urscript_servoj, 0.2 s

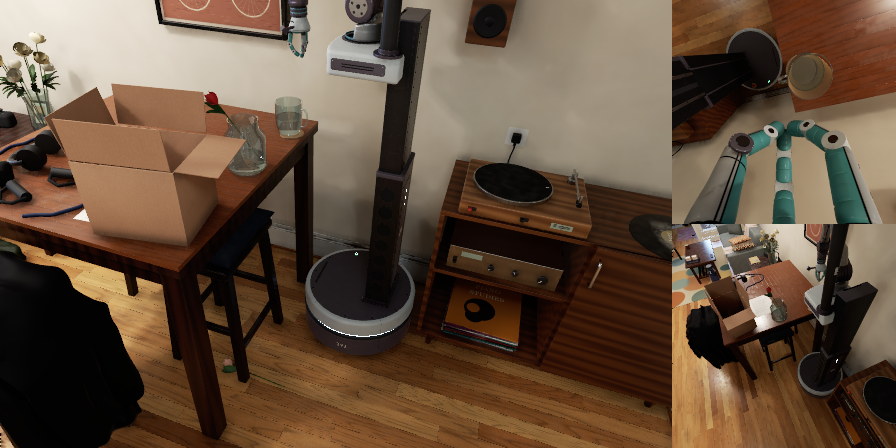R joints 11 29 137 17 34, 307 -45 1239, -4 1 -100, 71 -71 -3, 1, tips 0 -7 124, 9 5 121, -3 2 123. Torso joints 981. Camera -369 1528 1729, 25 -77 -59, -94 -33 3
servoj([0.1863, 0.4986, 2.3828, 0.2990, 0.5964])
rq_move(253)
set_thumb([0.000, -0.007, 0.124])
set_index([0.009, 0.005, 0.121])
set_middle([-0.003, 0.002, 0.123])
set_torso([0.981])

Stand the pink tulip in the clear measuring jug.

servoj([0.2901, 0.5338, 2.3484, 0.2984, 0.5105])
rq_move(255)
set_thumb([0.000, -0.003, 0.121])
set_index([0.009, 0.006, 0.121])
set_middle([0.002, -0.001, 0.120])
